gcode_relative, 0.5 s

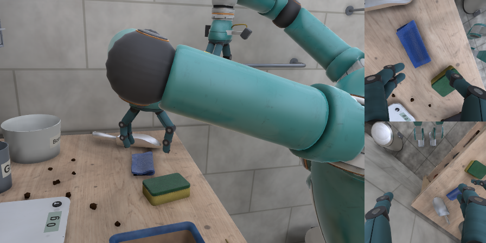R 436 -53 238, 0 0 -100, 0 100 0, 126, tips 0 -75 146, 12 74 147, -12 74 147. L 514 171 89, 0 0 -100, -98 -21 0, 82, tips 0 50 146, 12 -49 147, -12 -49 147. Camera 99 727 380, 47 -82 -32, -86 -51 4

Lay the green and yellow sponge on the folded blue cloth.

T2 G91 G1 X-41.4 Y24.1 Z-4.2 A-0.2 B-0.1 C-20.8 S82.6
